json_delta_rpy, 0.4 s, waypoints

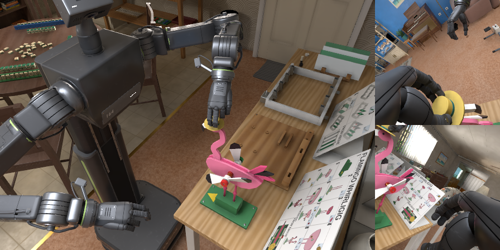R 413 -280 309, 26 41 -88, 82 38 42, 36, tips 13 15 105, 20 64 106, 5 64 105, -8 34 55, -18 32 50. L 462 37 420, 1 -2 -100, -35 94 -2, 23, tips 12 -21 104, 20 -57 105, 5 -56 105, -8 -35 47, -18 -35 43. Base. Camera 733 -494 981, -41 59 -70, 84 53 -4

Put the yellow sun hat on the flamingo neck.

{"right": {"position": {"x": 0.0, "y": -0.2, "z": 0.0}, "thumb": {"thumb_x": 0.5, "thumb_y": -0.1, "thumb_z": 0.0}, "ring": {"ring_x": 0.0, "ring_y": 0.0, "ring_z": -0.4}, "little": {"little_x": -0.2, "little_y": 0.4, "little_z": -0.1}}, "left": {"position": {"x": -0.5, "y": 1.3, "z": -1.5}, "grip": 0.10, "thumb": {"thumb_x": 0.7, "thumb_y": -8.4, "thumb_z": -1.6}, "index": {"index_x": -0.6, "index_y": 4.5, "index_z": -1.0}, "middle": {"middle_x": 0.0, "middle_y": 4.8, "middle_z": -2.2}, "ring": {"ring_x": -0.1, "ring_y": -0.2, "ring_z": -0.2}, "little": {"little_x": 0.3, "little_y": 0.0, "little_z": -0.1}}, "base": {"forward": 0.0, "left": -0.1, "turn_left": 0.0}}
